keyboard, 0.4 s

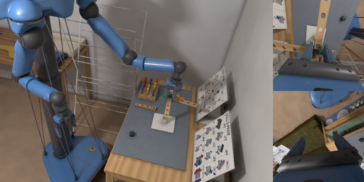R -326 1031 893, 11 99 -8, 58 0 81, 94. L 282 939 1126, -10 99 -4, -97 -9 24, 36. Base. Camera 2004, 4 63 78, 100 -7 0

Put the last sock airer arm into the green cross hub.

L> a6 r34 w31 k2 e12 l9 z12
